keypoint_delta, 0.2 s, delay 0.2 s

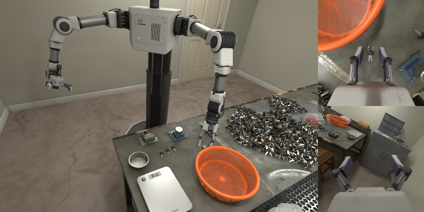R -544 499 903, 60 7 -80, -71 -41 -57, 96. L 285 682 681, -15 92 -35, -93 -1 36, 42. Camera 727, 3 54 84, 100 -5 0

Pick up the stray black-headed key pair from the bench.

R500500500501500500500500500 L501503502500500497500500497
